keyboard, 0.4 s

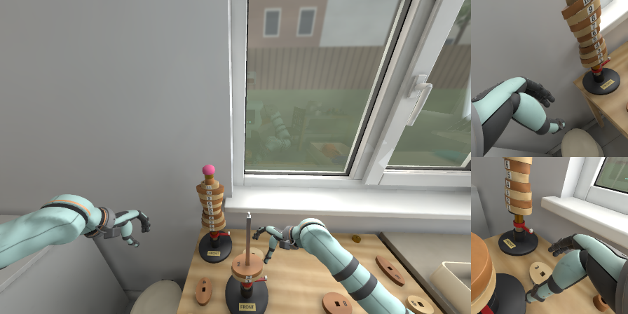R 84 525 357, -53 84 -16, -28 0 96, 76, tips 12 -5 104, 18 83 105, 4 84 105. L -278 404 313, 21 98 -1, -4 0 -100, 34, tips 13 -16 104, 18 -63 105, 4 -63 105. Base. Head 3 18. Camera 628, 0 43 90, 100 1 0

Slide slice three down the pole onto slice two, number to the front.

R> a16 f51 w28 e1 l2
